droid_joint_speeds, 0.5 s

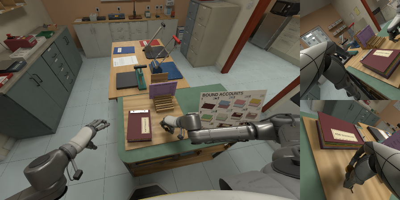R joints 30 62 -79 122 8 -40 56, 464 -183 914, 2 2 -100, 77 64 3, 10, tips 17 32 122, 18 69 124, 7 48 68, -11 47 61. L joints -1 65 -52 141 -24 -39 68, 415 181 1063, 39 -23 -89, -76 46 -45, 104, tips 9 10 133, 25 -112 135, 6 -113 135, -11 -113 131. Torso joints 907. Base. Head -10 48. Camera 131 -14 1604, 66 -12 -74, -17 -98 0

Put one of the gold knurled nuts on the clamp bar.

[0.31, -0.38, 0.06, -0.13, 0.26, -0.39, 0.09, 1.00, 0.000, 0.000, 0.000, 0.000, 0.000, 0.000, 0.000, 0.000, 0.000, 0.000, 0.000, 0.000, 0.00, 0.00, 0.00, 0.00, 0.00, 0.00, 0.00, 0.00, 0.000, 0.000, 0.000, 0.000, 0.000, 0.000, 0.000, 0.000, 0.000, 0.000, 0.000, 0.000, 0.000, 0.000, 0.000, 0.000, 0.00, 0.00]
